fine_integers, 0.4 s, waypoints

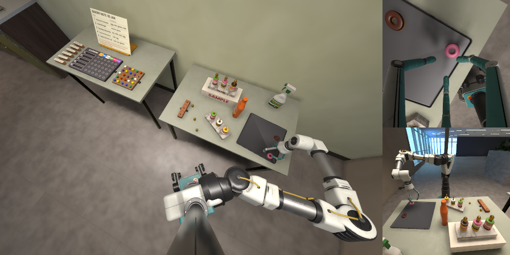R 125 -647 68, 0 0 -100, -63 78 0, 58, tips 0 -35 199, 30 17 199, -31 18 199. Base. Camera 124 -28 1039, 35 -10 -93, -29 -96 -1
12547,-64674,6779,-10422,29581,33,5751,0,-3528,19918,3023,1749,19910,-3056,1758,19939,0,0,0

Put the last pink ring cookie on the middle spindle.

9784,-66645,3015,-10646,29546,-28,5782,0,-3477,19922,2984,1715,19911,-3085,1764,19942,-9,-9,-4
